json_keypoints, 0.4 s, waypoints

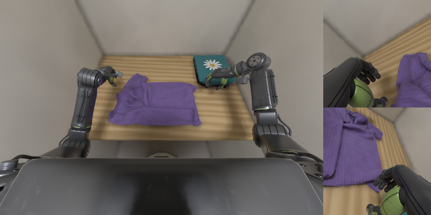R 514 -302 160, 0 -1 -100, 54 84 -1, 42, tips 15 19 124, 21 75 125, 4 75 126, -13 76 122, -28 78 109. L 544 275 177, 23 0 -97, -96 -17 -23, 42, tips 15 -18 124, 21 -75 125, 4 -75 125, -13 -76 121, -28 -78 109. Base. Head 0 60. Camera 90 -1 646, 50 0 -87, 0 -100 0
{"right": {"points": [514.0, -300.7, 279.8, 497.3, -327.6, 160.0, 530.4, -275.6, 159.6], "thumb": [15.0, 18.6, 124.2], "index": [21.3, 75.2, 125.2], "middle": [4.0, 75.2, 125.5], "ring": [-12.7, 75.5, 121.7], "little": [-28.0, 77.5, 109.4]}, "left": {"points": [516.2, 275.2, 294.2, 514.4, 270.2, 170.4, 573.6, 280.6, 184.6], "thumb": [14.6, -18.5, 124.3], "index": [20.9, -74.9, 125.3], "middle": [3.9, -75.4, 125.1], "ring": [-12.5, -75.7, 121.4], "little": [-27.9, -77.6, 109.2]}, "base": [0.0, 0.0, 0.000], "head": [-0.001, 1.046]}

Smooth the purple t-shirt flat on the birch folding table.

{"right": {"points": [384.3, -235.8, 217.9, 374.5, -265.3, 98.0, 394.3, -206.9, 97.8], "thumb": [15.0, 18.4, 124.2], "index": [21.3, 75.7, 125.2], "middle": [4.0, 76.2, 125.5], "ring": [-12.7, 76.5, 121.7], "little": [-27.5, 78.1, 109.4]}, "left": {"points": [490.2, 296.4, 210.7, 466.0, 291.3, 89.2, 527.0, 301.7, 92.4], "thumb": [14.6, -17.8, 124.3], "index": [20.9, -75.2, 125.2], "middle": [3.9, -76.4, 125.1], "ring": [-12.5, -76.2, 121.4], "little": [-27.9, -78.2, 109.2]}, "base": [-0.2, 0.1, 0.000], "head": [-0.003, 1.045]}
